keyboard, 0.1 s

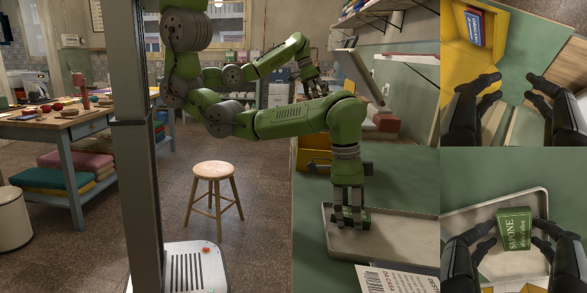R 312 375 575, 18 98 -10, 48 0 88, 64, tips 18 -40 147, 18 40 147, -18 40 147, -18 -40 147. L 414 201 1176, 33 89 -30, 3 31 95, 40, tips 19 28 147, 18 -28 147, -18 -28 147, -18 28 147. Base. Camera 1218, 0 33 94, 100 0 0

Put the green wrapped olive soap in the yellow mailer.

R> x4 thumb 0 4 0 index 0 -3 0 middle 0 -3 0 ring 0 2 0 L> x1
